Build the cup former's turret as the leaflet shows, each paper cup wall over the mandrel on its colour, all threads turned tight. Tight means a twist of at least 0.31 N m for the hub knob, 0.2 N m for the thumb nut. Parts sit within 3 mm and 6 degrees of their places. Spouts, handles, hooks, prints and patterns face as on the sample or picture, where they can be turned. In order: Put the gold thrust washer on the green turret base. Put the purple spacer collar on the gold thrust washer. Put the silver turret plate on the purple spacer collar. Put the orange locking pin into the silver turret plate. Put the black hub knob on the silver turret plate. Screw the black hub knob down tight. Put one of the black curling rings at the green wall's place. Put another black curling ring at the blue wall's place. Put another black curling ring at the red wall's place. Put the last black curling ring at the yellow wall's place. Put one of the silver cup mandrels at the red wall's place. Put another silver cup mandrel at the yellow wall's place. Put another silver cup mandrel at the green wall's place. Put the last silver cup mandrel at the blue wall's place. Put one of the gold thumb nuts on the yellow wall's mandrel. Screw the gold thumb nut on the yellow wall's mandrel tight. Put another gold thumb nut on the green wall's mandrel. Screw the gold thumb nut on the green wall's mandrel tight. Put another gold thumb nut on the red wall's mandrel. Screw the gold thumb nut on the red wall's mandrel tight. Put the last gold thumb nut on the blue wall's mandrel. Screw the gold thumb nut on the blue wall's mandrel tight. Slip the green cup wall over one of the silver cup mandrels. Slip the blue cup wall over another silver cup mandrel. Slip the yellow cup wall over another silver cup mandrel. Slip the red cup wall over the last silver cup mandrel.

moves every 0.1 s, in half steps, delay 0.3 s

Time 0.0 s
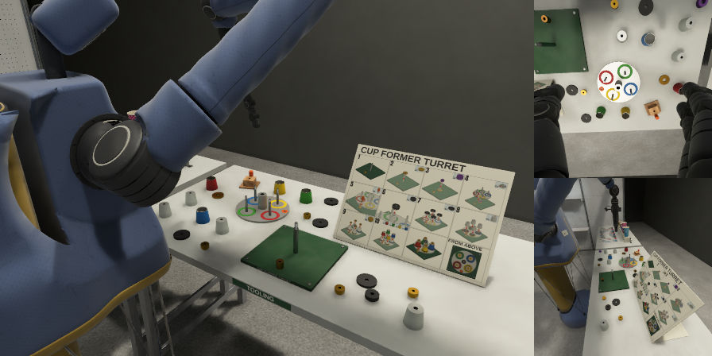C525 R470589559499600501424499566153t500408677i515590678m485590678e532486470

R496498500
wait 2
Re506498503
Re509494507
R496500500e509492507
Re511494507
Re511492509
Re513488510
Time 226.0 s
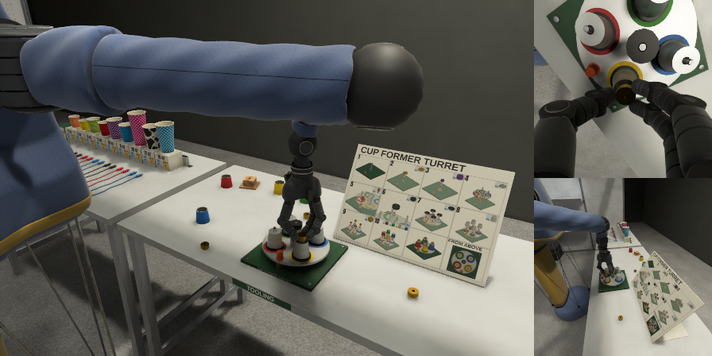C525 R520654485501600498591500541019t500479677i515521679m485520678e535533387

R498494498500406500500t500495500m500507500
R500496500500402500500t500497500m500504501
R500498500500402500500i500501500m500501501e500498500
R502498498500404500500
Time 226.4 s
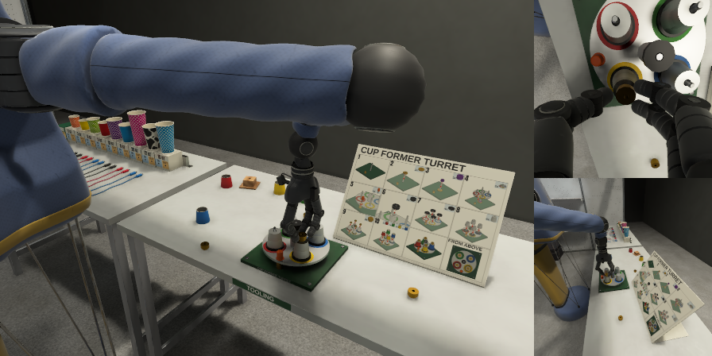C525 R521654484500600500565500576028t500474676i515525678m485524677e535533385

R500496498500404500500m500499500
R500496498500404500500e500496500
R500496500500402500500
R500496502500402500500
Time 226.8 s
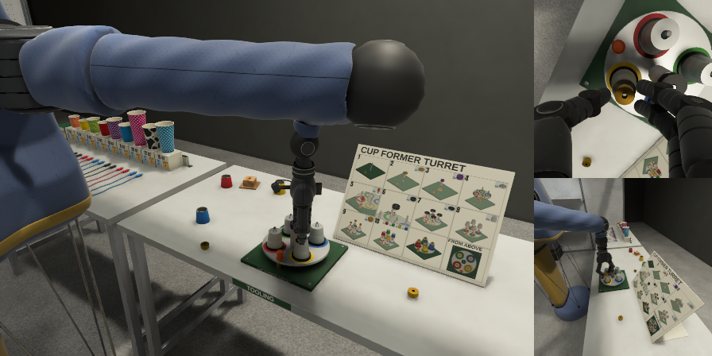C525 R521654484500600500500500600032t500472677i515526678m485527678e535532385

R500498502500404498500
R500498502500402498500e501494504
R498498500500404500500
R498496502500402500500
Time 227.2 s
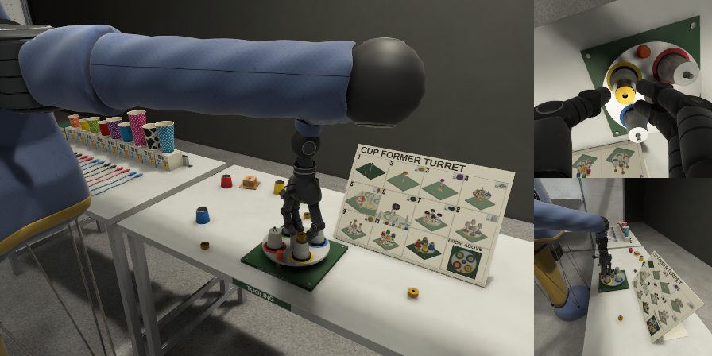C525 R522654485500600500434500575032t500472677i515526678m485527678e535531385

R498496502500402500500
R498496504500404500500e503496506
R496496503500404500500
R496496503500402498500
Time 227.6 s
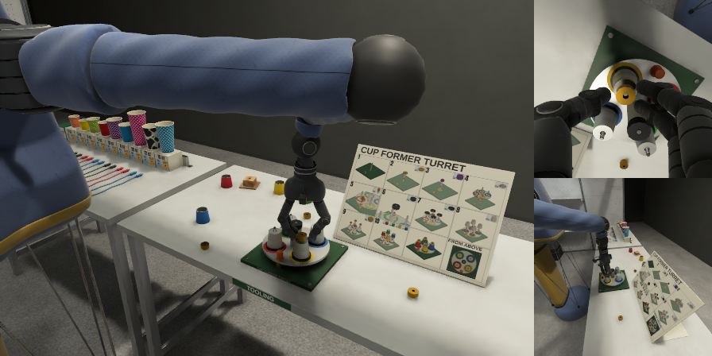C525 R522654485500600500401500512032t500472677i515526678m485527678e535530386

R494496501500402498500e500498500
R494496501500402500500
R496498501500402500500e499494506
R496498501500404500500
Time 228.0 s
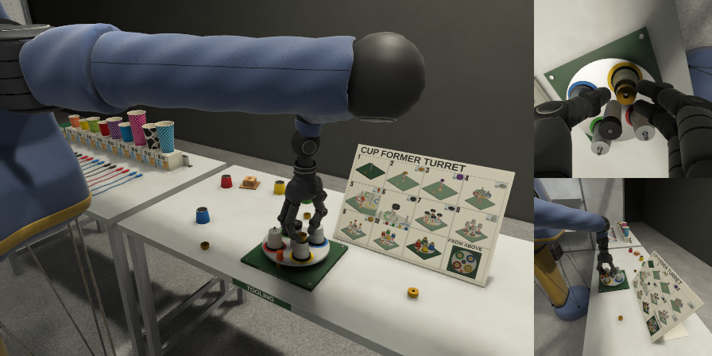C525 R522654486500600500417500444032t500472677i515526678m485527678e535530387

R494498501500404500500
R492498499500402500500e500498498
R494498499500404500500e500496500
R496498500500404500500
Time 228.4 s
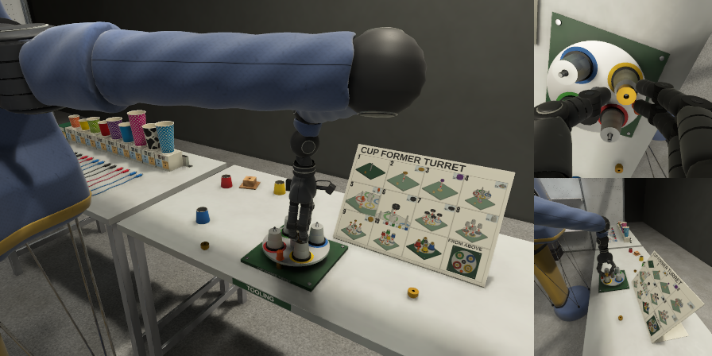C525 R522654486500600500474500403032t500472677i515526678m485527678e535528388

R494498497500404500500
R494496497500404500500e500494496
R494498497500402500500
R496498498500402500500
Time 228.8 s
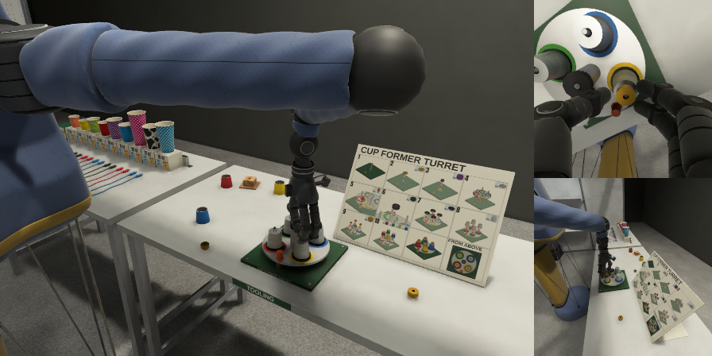C525 R521654486500600500544500410032t500472677i515526678m485527678e535528389

R496500498500404500500e499498496
R496496498500406500500
R498496498500434500500
R498496498500474500500
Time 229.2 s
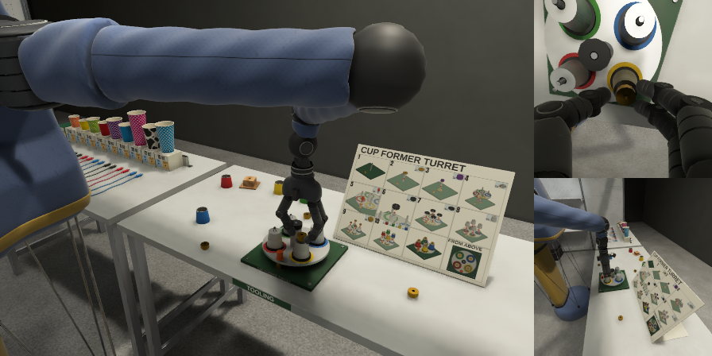C525 R520654486500600500592500461032t500472677i515526678m485527678e535527389

R496498500
R496496500500500500500
hold
Rt500502500i500498500m500497500
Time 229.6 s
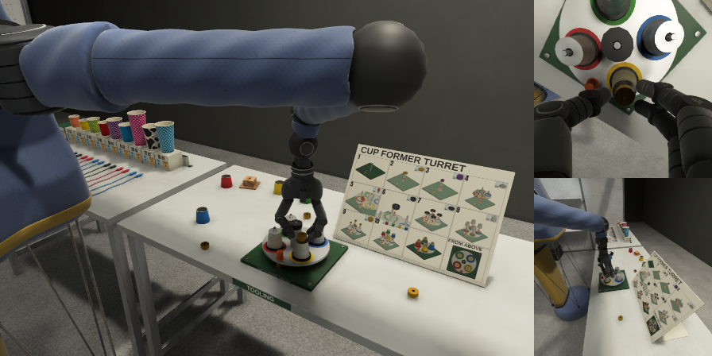C525 R520654485500600500600500498032t500472677i515526678m485527678e535526388

Rt500505500i500496500m500495500
R496498500500502500500m500495500
R496498500500504500500t500505500i500496500m500495500
R498498500500506500500t500505500i500496500m500495500
R498496500500512500500t500505500i500496500m500499500
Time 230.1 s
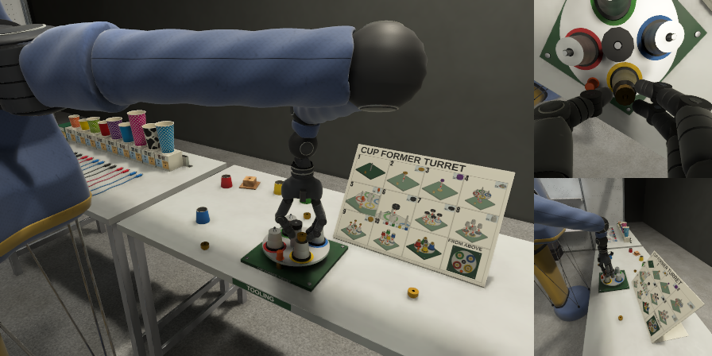C525 R520654485500600500600500498026t500475677i515524678m485523678e535526388

R496496501500520500500t500499500i500496500
R498498502500548498500t500504499i500499500m500496499e500502498
R500498502500578498500t500507497i500496498m500492497
R498496502500594500500t500510496i500495498m500491497
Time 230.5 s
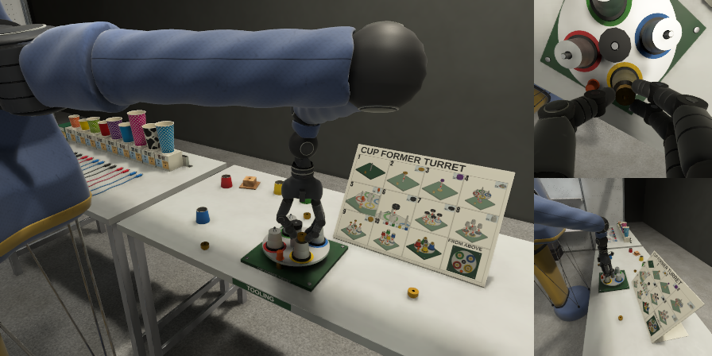C525 R520654485500600500600500491020t500479677i515521678m485521679e535526388

R498496502500596500500t500510496i500494498m500491497
R498496502500596500500t500511496i500493498m500490497
R500496500500598500500
R500496500500598500500
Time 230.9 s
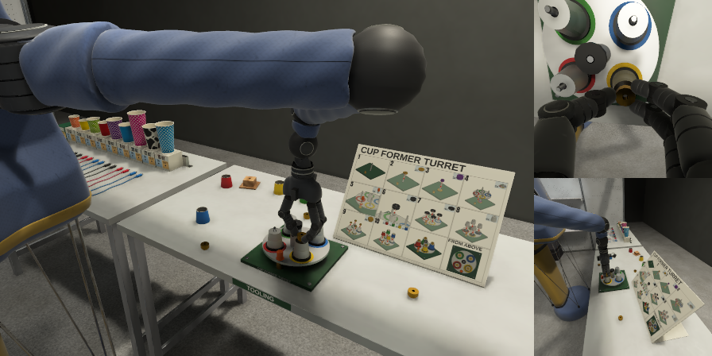C525 R521654486500600500579500439018t500480676i515520678m485520678e535527388

R500496500500598498500
R498496500500596498500
R498496500500598500500
R500496500500600500500
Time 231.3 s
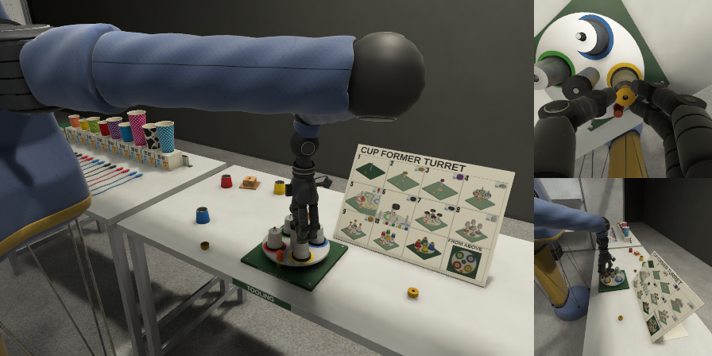C525 R521654486500600500519500402017t500480676i515519678m485520678e535529388

R500496498500598500500
R498496498500598498500
R498496498500598498500
R498496498500598500500
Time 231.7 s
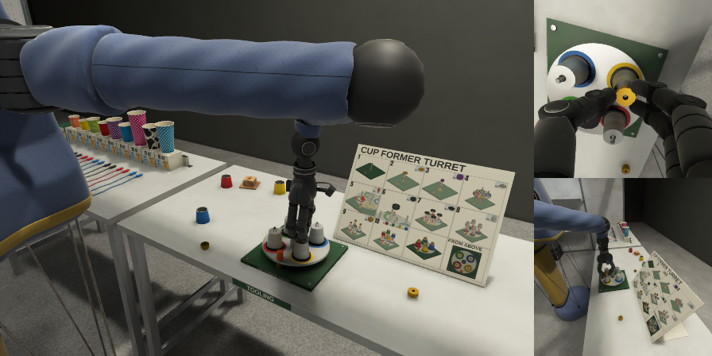C525 R522655486500600500449500414017t500480676i515519678m485520678e535532387

R498496498500598500500
R498496498500598500500e503472504
R496496498500598500500
R496496498500604498500
